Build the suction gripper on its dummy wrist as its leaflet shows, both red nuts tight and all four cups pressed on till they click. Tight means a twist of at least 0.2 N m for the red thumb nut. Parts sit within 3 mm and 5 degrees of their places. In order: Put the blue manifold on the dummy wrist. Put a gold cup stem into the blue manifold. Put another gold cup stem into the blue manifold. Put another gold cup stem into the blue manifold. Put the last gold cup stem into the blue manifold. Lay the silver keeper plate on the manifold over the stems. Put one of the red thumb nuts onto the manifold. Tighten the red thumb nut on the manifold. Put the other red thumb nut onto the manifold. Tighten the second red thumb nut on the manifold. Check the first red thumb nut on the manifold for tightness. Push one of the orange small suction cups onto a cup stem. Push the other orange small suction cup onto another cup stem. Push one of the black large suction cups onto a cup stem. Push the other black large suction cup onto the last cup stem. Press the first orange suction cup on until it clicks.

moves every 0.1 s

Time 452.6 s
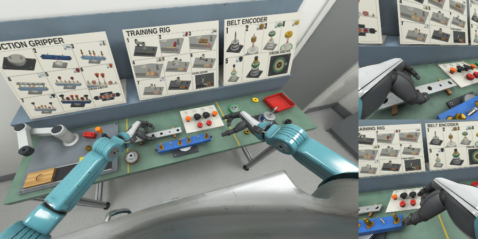C554 R549623329432572514520500598063t515501626i516595627m504563616e619582239 L469642332571568517524500403028t515483624i516424625m506457575e410605234 E486554

Ri505511497m500535511
Ri503507498m501521500
Rm501508499
hold
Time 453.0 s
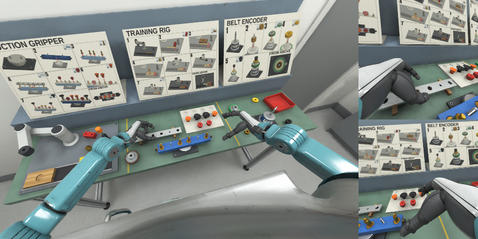C554 R549623329432572514520500598096t515488623i521604625m504604625e619582239 L469642332571568517524500403028t515483624i516424625m506457575e410605234 E486554

hold
hold
hold
L503509500
L507517501
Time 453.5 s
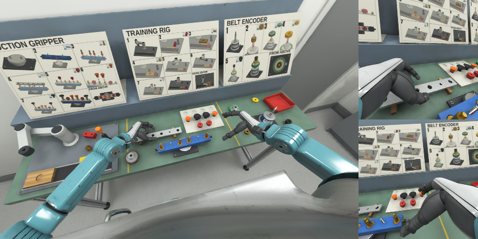C554 R549623329432572514520500598096t515488623i521606624m504606625e619582239 L470645332571568517523500403028t515483624i516424625m506457575e410605234 E486554

L508517502
L506513502
L503508501500499500500
hold
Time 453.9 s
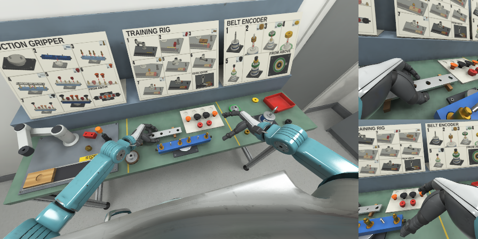C554 R549623329432572514520500598096t515488623i521606624m504606625e619582239 L472650333571568517524500403028t515483624i516424625m506457575e414606235 E486554

hold
hold
Lt500495500i500504500
hold
Li500504500
